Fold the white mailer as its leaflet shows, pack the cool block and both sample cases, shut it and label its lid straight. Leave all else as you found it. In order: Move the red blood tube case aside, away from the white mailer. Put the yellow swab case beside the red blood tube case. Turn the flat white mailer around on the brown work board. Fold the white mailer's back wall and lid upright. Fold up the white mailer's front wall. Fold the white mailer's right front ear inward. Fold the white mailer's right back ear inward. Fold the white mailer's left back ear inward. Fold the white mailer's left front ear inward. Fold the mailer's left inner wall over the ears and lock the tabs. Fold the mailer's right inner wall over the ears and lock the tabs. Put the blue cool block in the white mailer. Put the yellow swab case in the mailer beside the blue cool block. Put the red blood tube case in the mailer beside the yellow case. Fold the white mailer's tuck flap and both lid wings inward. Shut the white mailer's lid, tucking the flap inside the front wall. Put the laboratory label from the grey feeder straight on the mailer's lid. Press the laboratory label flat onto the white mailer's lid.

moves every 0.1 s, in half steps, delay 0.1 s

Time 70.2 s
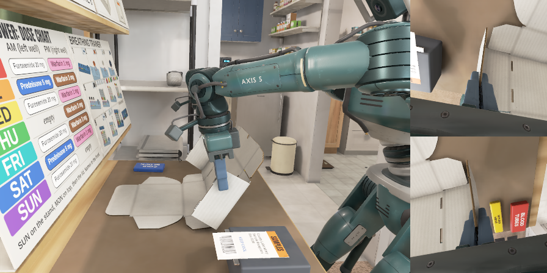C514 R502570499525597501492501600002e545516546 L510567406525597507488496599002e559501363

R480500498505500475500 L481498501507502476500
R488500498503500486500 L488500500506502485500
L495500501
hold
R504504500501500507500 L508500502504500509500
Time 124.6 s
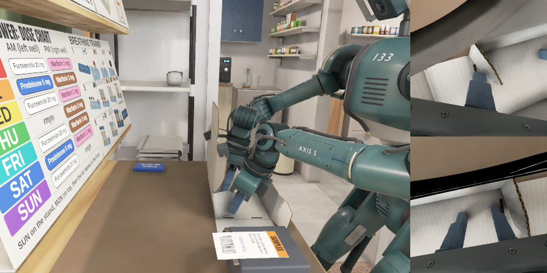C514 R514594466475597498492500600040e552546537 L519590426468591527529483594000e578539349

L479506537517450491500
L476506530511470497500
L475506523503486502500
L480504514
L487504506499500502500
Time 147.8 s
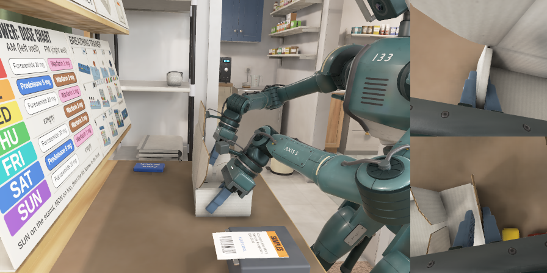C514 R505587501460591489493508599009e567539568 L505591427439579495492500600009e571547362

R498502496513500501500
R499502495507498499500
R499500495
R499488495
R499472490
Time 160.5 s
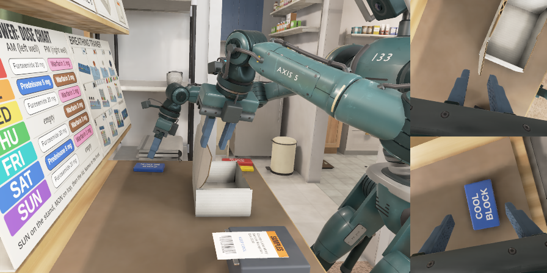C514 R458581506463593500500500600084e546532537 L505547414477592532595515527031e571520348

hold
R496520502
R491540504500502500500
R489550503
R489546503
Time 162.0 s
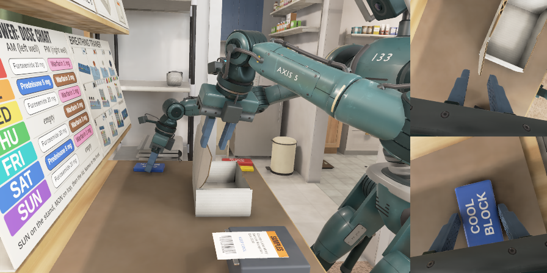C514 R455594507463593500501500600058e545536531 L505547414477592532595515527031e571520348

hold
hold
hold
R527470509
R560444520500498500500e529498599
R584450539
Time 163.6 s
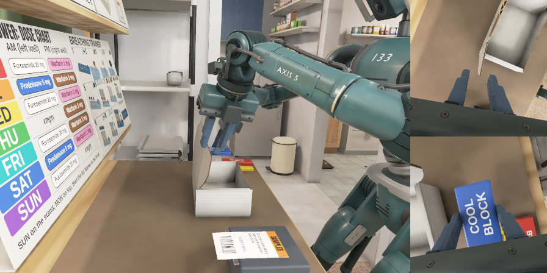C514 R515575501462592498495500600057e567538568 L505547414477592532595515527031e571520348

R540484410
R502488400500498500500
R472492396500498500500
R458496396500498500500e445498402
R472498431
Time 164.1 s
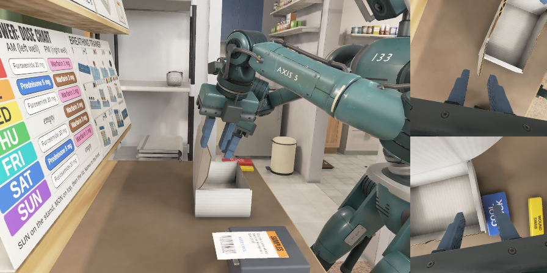C514 R514572475463593498493500600046e552541545 L505547414477592532595515527031e571520348

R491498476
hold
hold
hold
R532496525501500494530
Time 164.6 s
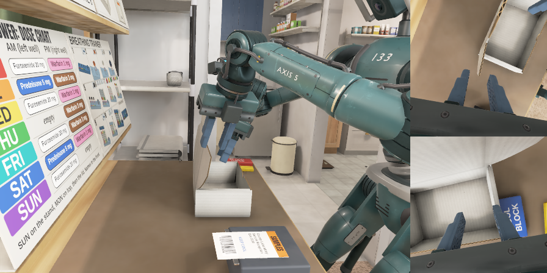C514 R513572472462593498493500600046e551541542 L505547414477592532595515527031e571520348

R564492550501502487500e517488551
R575494563500502484500e522478566
R572502564501502482500e525472565
R557516553503502483500e525476558
R539528541502502485500e525490542
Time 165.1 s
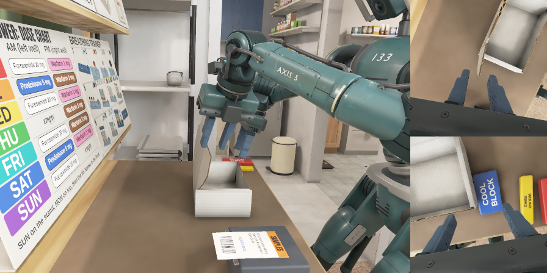C514 R530572486475597499495500600076e557536558 L505547414477592532595515527031e571520348

R518542524e521506524
R504548509500502496500
R498532503
hold
hold
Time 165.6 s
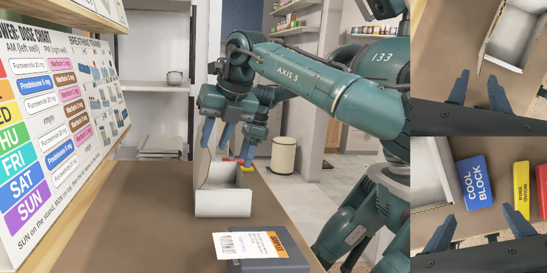C514 R532581490479598499496500600076e561538561 L505547414477592532595515527031e571520348

hold
hold
hold
R500498500
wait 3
R496520500
R490540501500498500500
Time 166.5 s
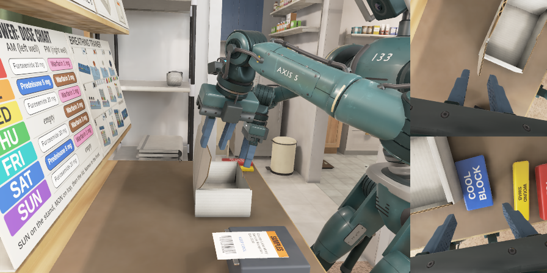C514 R532581490479598499496500600076e561539561 L505547414477592532595515527031e571520348

R490548501
R490546501
R491538500
R494526499
R498514499
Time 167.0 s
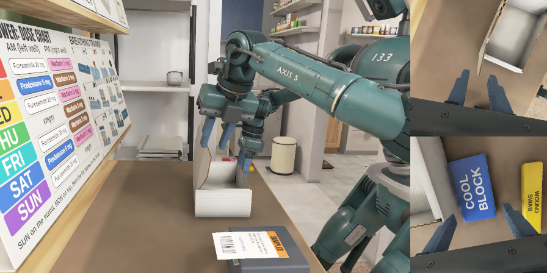C514 R530592490479598499495500600076e563543561 L505547414477592532595515527031e571520348

R500504500
hold
R500498500500500500470
hold
R500500500
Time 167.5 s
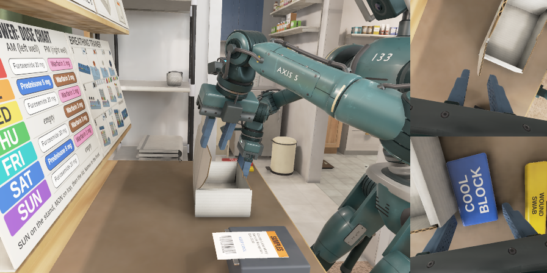C514 R529593490479598499495500600067e563543561 L505547414477592532595515527031e571520348

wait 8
R500502500
hold
hold
R502490508
R504474516
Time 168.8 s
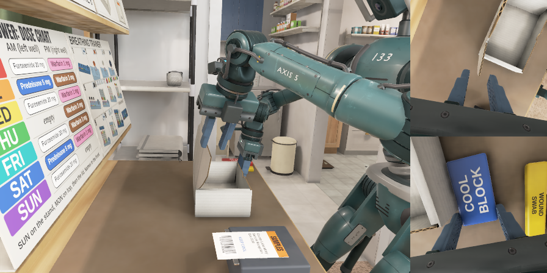C514 R530593490480598499495500600057e563542562 L505547414477592532595515527031e571520348

R504450518
R502432513
R500422504e484464504
R496422495
R489434482500498500500
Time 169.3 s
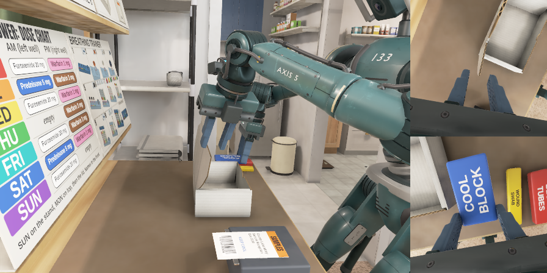C514 R530575493479598499495500600057e561534564 L505547414477592532595515527031e571520348

R485450466
R479468444
R472486424e452486431
R470502419502498501500e454478428
R473510422e463488431
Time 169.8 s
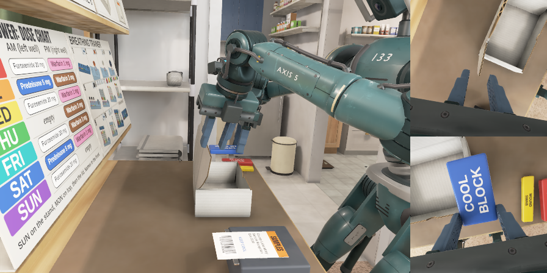C514 R524568476480598499493499600057e549530548 L505547414477592532595515527031e571520348

R478518441e480504447
R483524461e491510467
R490518481
hold
hold
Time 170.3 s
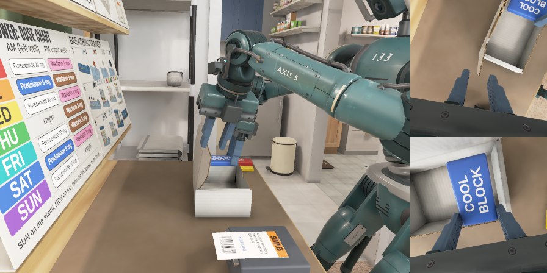C514 R520572467480598499493500600057e546531539 L505547414477592532595515527031e571520348

hold
hold
R494520499
R490542497500502500500
R492558498
R496564500
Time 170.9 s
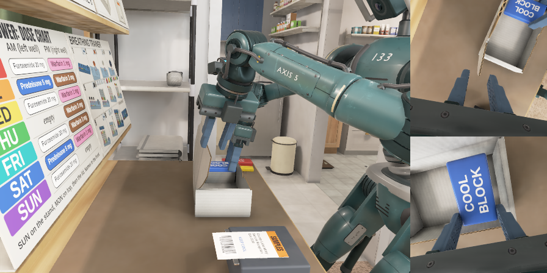C514 R518580467480598499494499600057e547535539 L505547414477592532595515527031e571520348

R498558499499500502500
R500548500
R500534500
R500524500
R500514500
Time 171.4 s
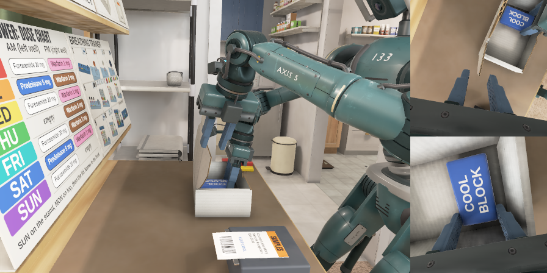C514 R518592467479598499494500600057e549540539 L505547414477592532595515527031e571520348

R500508500500500500510
R500502500498500499506
hold
hold
hold
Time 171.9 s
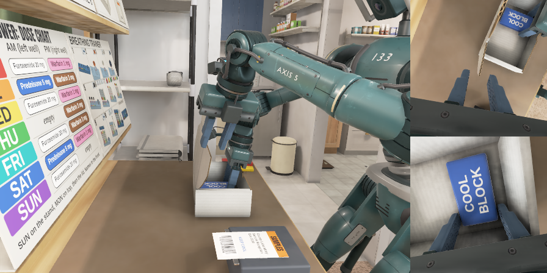C514 R518593467480598498494500600063e550541539 L505547414477592532595515527031e571520348

hold
R500496500
R500474500
R502450501
R509434500e486466501
R515424502502500501500
R520424502
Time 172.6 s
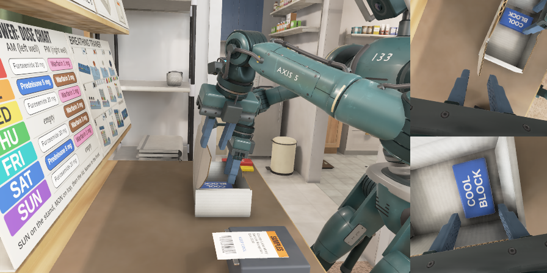C514 R519581467479598498494500600063e547534540 L505547414477592532595515527031e571520348

R522434510500500500477
R523466548500504500500
R527498589501508498500
R530512609501508498500
R529512611498508499500
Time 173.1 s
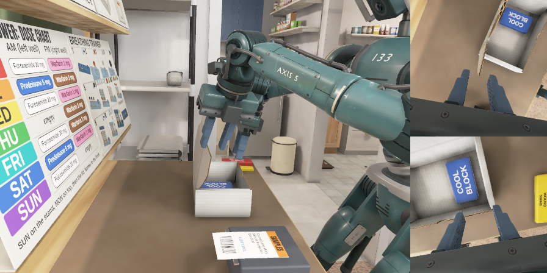C514 R526571480479598500498500600040e553532555 L505547414477592532595515527031e571520348

R529512611499508497500e572484603
R528516608501508498500
R519536591500508500500
R509552569500506500500
R502536540
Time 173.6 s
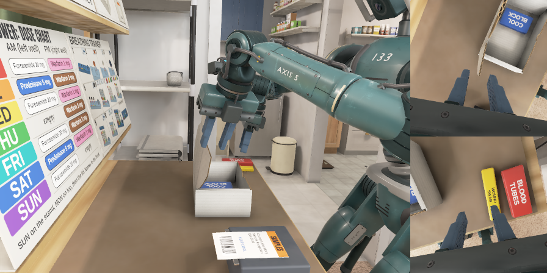C514 R533578508479598501505500600040e573529578 L505547414477592532595515527031e571520348

R499512513
hold
hold
R497520501500502500500
R494540499
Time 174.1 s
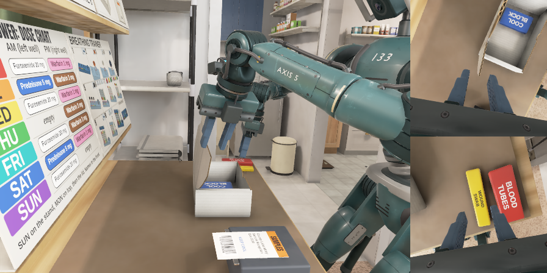C514 R533581511479598501505500600040e575529579 L505547414477592532595515527031e571520348

R494548499
R494546499500502500500
R494536499
R497526501
R499514502
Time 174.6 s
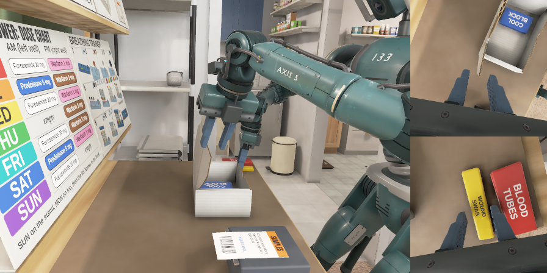C514 R531593511479598502507500600040e575534577 L505547414477592532595515527031e571520348

R500504500
hold
R500498500500500500476
R500500500
hold
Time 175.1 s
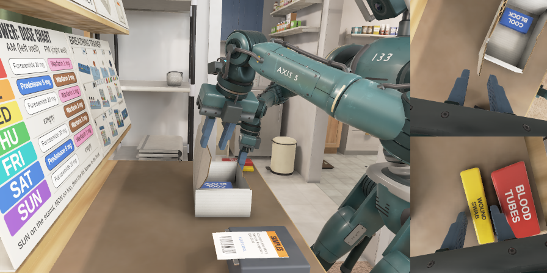C514 R531594511479598502507500600030e575534577 L505547414477592532595515527031e571520348

hold
hold
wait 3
R502470497
R501438489
R496418475500498500500e468474487
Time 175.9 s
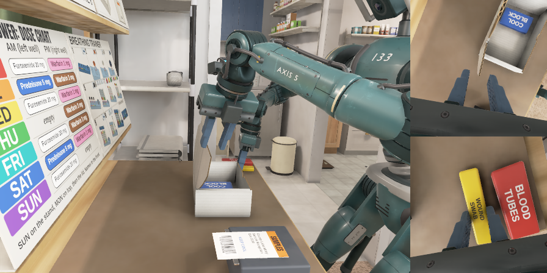C514 R531589511479598501507500600027e574532577 L505547414477592532595515527031e571520348

R487414458500494500500
R480426438501494498500
R475444419503494499500
R471464405502494501500
R471482398499494502500
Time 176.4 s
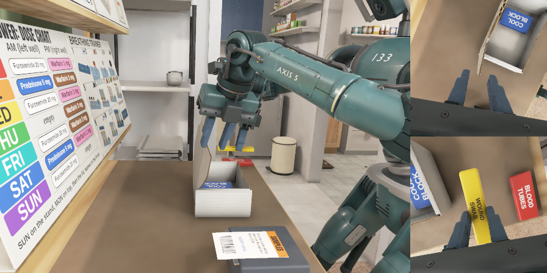C514 R527570494480598501502500600027e557530561 L505547414477592532595515527031e571520349

R471494398499494502500
R471500394500494500500
R471506394499494502500e460498401
R473510397499494502500e469496404
R477512407499496502500e479498415
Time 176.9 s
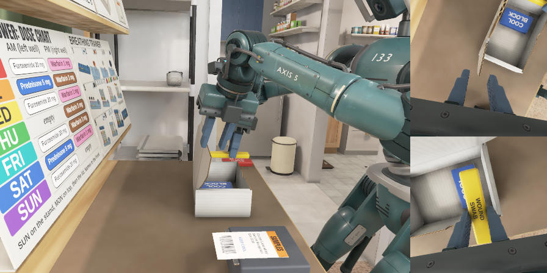C514 R519570466480598500497499600027e544530534 L505547414477592532595515527031e571520348

R484514422499496502500
R491508456499496502500
hold
hold
hold
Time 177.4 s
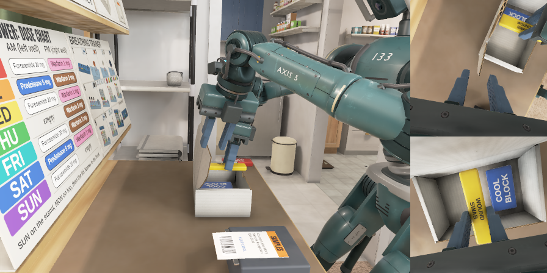C514 R516572452479598499494500600027e543530524 L505547414477592532595515527031e571520348

R491522500
R485544498500498500500
R487560499
R494564499
R500560500
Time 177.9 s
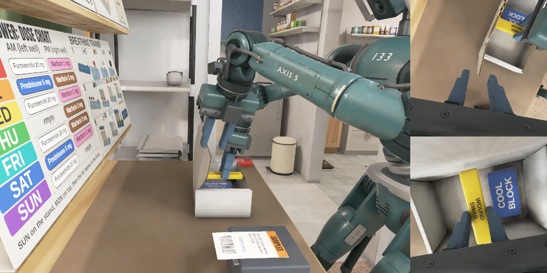C514 R513582452479598499493499600027e544536524 L505547414477592532595515527031e571520348

R500548500
R500534500
R500524500498500499500
R491512500
R484504500
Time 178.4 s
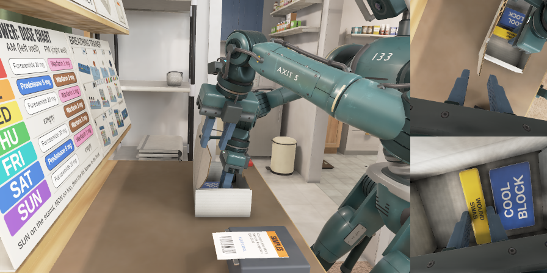C514 R513592452480598499493500600027e546540524 L505547414477592532595515527031e571520348

R488500498
R497502498500500500510
R500502500500500500506
R500500500
hold
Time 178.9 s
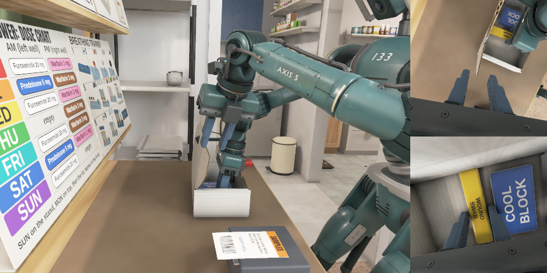C514 R511593452480598499493500600033e546540523 L505547414477592532595515527031e571520348

hold
hold
R500496500
R500476500e492482502
R503452499
R517432503
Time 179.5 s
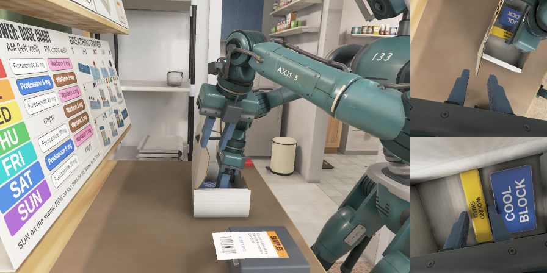C514 R511589452480598498493500600033e545536524 L505547414477592532595515527031e571520348

R530424503
R530424503
R526436510502500501537
R523466552
R524494596501502498500
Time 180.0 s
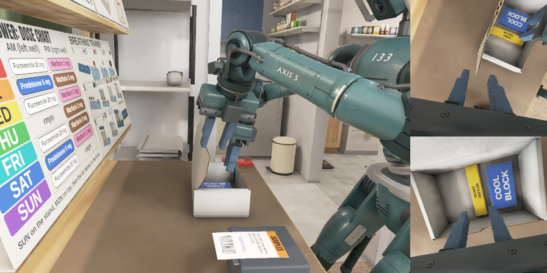C514 R518570454479598498493500600038e543531529 L505547414477592532595515527031e571520348

R525508618e533504616
R526510621e544500617
R526510621e556498617
R525508618498502499500e566490611
R525508618
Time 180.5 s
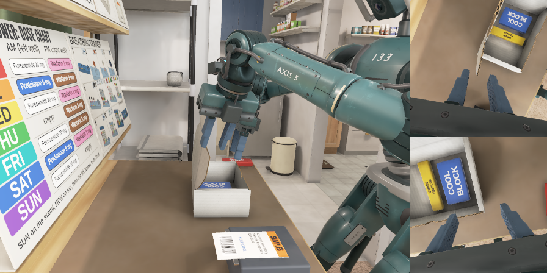C514 R525572486479598499494500600070e557530561 L505547414477592532595515527031e571520348

R525510618501502498500
R524510615
R523512614
R514530600500502500500
R507548580
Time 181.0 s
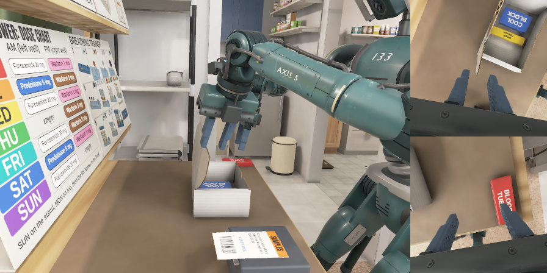C514 R531575518479598499495500600070e582524584 L505547414477592532595515527031e571520348

R502536545
R501514514
hold
hold
hold
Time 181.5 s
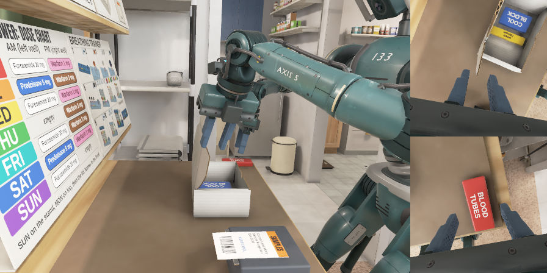C514 R532581526479598500496500600070e587523587 L505547414477592532595515527031e571520348

hold
R498498499
hold
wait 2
R498520499
R498540499
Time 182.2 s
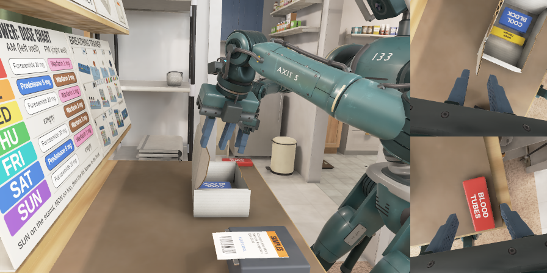C514 R532581526479598500496500600070e586523587 L505547414477592532595515527031e571520348

R498550499
R500546500
R500536500
R497526501
R497514501
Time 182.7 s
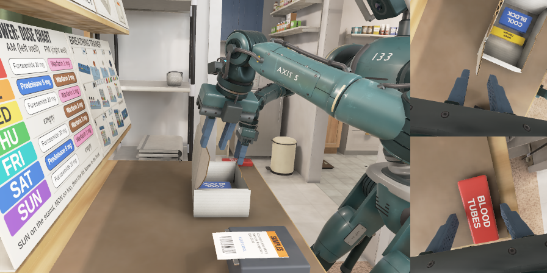C514 R531592526479598500496499600070e586527585 L505547414477592532595515527031e571520348

hold
R500500500
R500500500498500499462
hold
R500500500500500500500
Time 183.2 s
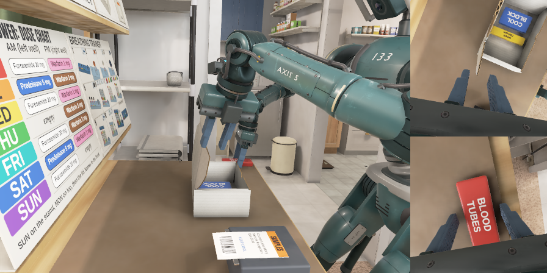C514 R531594526480598499495500600060e586527585 L505547414477592532595515527031e571520348

hold
hold
hold
hold
hold
R500470496
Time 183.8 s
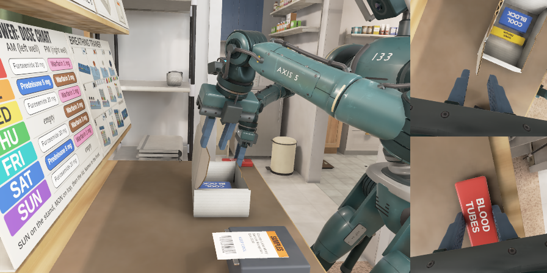C514 R531594526479598499495500600044e586527585 L505547414477592532595515527031e571520348

R498438487
R491422467e469484489
R485422445500498500500
R481432425
R480444410502498501500
